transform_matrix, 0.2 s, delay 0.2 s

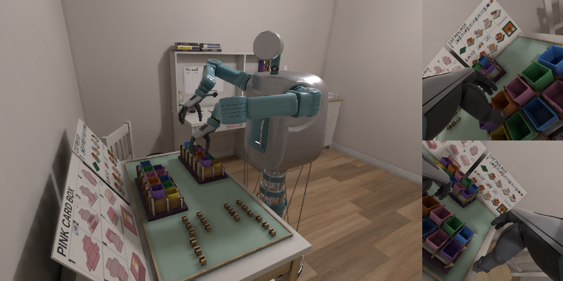R 420 -208 220, 0 0 -100, 98 19 0, 90, tips 15 -6 124, 24 100 126, 7 99 126. L 421 -4 126, 0 0 -100, -99 -17 0, 48, tips 15 -14 124, 25 -76 126, 7 -76 126. Base. Camera 651 943 564, -27 -89 -37, -96 28 2
right matrix: -0.185 0.983 0.003 0.420 0.983 0.185 0.001 -0.208 0.000 0.003 -1.000 0.220; gripper: 0.090; thumb: 0.015 -0.006 0.124; index: 0.024 0.100 0.126; middle: 0.007 0.099 0.126
left matrix: 0.169 -0.986 0.000 0.421 -0.986 -0.169 0.005 -0.004 -0.005 0.000 -1.000 0.126; gripper: 0.048; thumb: 0.015 -0.014 0.124; index: 0.025 -0.076 0.126; middle: 0.007 -0.076 0.126
base: 0.000 0.000 0.000

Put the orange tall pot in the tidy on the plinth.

right index: 0.024 0.100 0.125
left matrix: 0.168 -0.986 -0.001 0.413 -0.986 -0.168 0.005 0.058 -0.005 0.000 -1.000 0.182; gripper: 0.090; thumb: 0.015 0.007 0.125; index: 0.023 -0.098 0.126; middle: 0.007 -0.100 0.125
